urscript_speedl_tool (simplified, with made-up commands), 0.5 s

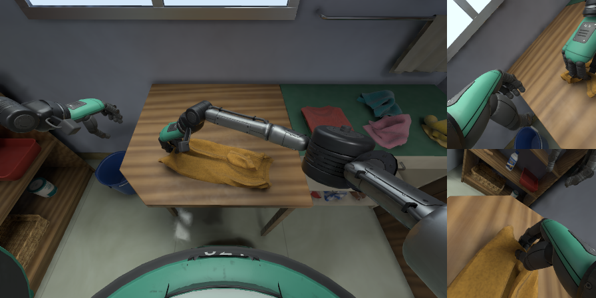R -174 533 365, -3 100 1, -98 -3 17, 2, tips 16 42 122, 19 59 125, 4 59 125, -13 54 121, -28 56 109. L -349 419 377, 6 98 16, -33 18 -93, 44, tips 15 -17 124, 21 -76 125, 4 -77 126, -13 -77 122, -27 -79 110. Base. Head 0 52. Camera 1362, 0 82 57, 100 0 0

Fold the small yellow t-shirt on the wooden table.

right: speedl(in_tool([0.001, -0.053, -0.106, -0.08, 0.01, 0.00]), a=5)
right: rq_move(255)
right: set_thumb([0.000, 0.003, -0.001])
right: set_index([0.000, 0.000, 0.000])
right: set_middle([0.000, -0.002, 0.000])
right: set_ring([0.000, 0.000, 0.000])
right: set_little([0.000, 0.000, 0.000])
left: speedl(in_tool([0.000, 0.000, 0.000, 0.00, 0.00, 0.00]), a=5)
left: rq_move(137)
left: set_thumb([0.000, 0.000, 0.000])
left: set_index([0.000, 0.000, 0.000])
left: set_middle([0.000, 0.000, 0.000])
left: set_ring([0.000, 0.000, 0.000])
left: set_little([0.000, 0.000, 0.000])
set_base([0.000, 0.000, 0.000])
set_head([0.00, 0.00])
